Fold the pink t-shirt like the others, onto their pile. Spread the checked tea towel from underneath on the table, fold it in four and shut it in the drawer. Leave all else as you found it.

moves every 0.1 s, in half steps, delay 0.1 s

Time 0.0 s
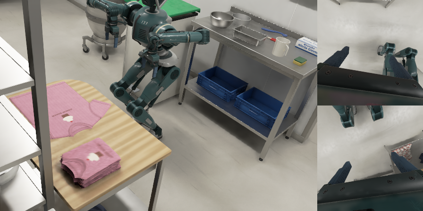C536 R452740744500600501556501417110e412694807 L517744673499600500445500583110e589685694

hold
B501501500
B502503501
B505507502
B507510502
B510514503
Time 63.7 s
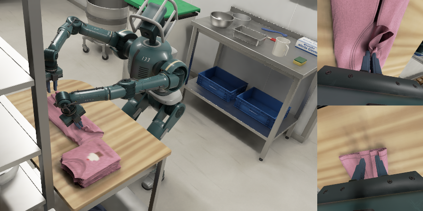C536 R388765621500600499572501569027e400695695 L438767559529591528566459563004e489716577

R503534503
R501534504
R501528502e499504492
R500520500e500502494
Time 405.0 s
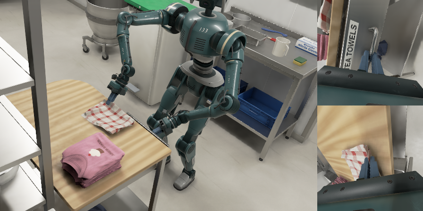C536 R466770614460583461560556557003e473676692 L528797591418544464534589532010e622723581

L528498528509506496500
L528498528511506496500
L530498529511508496500
L530498529509508496500
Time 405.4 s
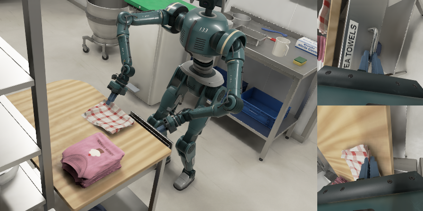C536 R466770614460583461560556557003e473676692 L533797597418549470538585537010e626721580

L530498527509506496500
L530498527509506496500
L530496527509506496500e514490492
L530496529508506499500e514490492
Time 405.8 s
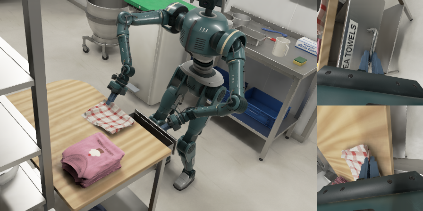C536 R466771614460583461560556557003e473676692 L539798603419554478542581541010e629719579

L530496527508506499500
L527496526510508498500
L524496523508506499500
L517496517506504500500
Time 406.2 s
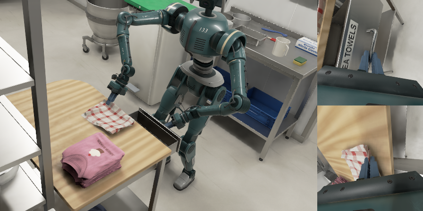C536 R466770614460583461560556557003e473676692 L545798609419556485546577544010e633718578

L510496509
hold
L503496501500502500500
hold
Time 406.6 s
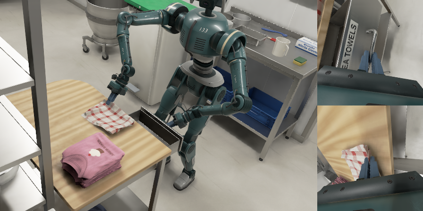C536 R466770614460583461560556557003e473676692 L546798610419557487546576545010e633718578

hold
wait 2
R500498500e499502503 Le505502496
Re497504503 L503494501e506506493
Re498506505 Le507508491
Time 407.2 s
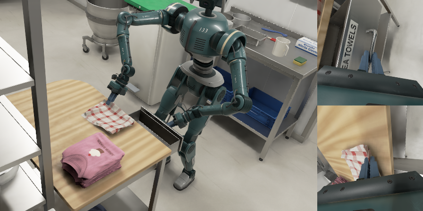C536 R466770614460583461560556557003e473677693 L546798610419557487547576545010e634718578

Re496506508 Le507510489
Re496508508 Le508512488
R503498501e497510510 L499494498e510516488
Re497512510 Le512518487
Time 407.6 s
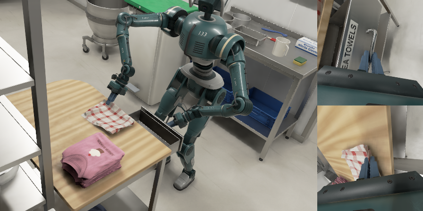C536 R466770614460583461560556557003e473679694 L547798610419558487547576545010e635722575

Re497514510 Le510518488
Re498514511 Le511518489
R500498500e500514511 Le511518489
Re500514511 Le511518489
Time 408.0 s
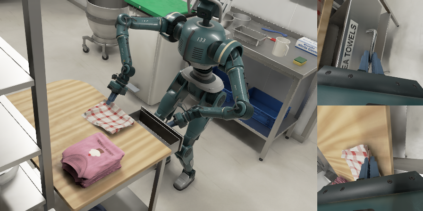C536 R466770614460583461560556557003e472682696 L547798610419558487547576545010e637726573

Re500514511 Le509518490
Re500514511 Le510518492
Re501514508 Le508516493
R502500499e500512506 L497496499e507512495
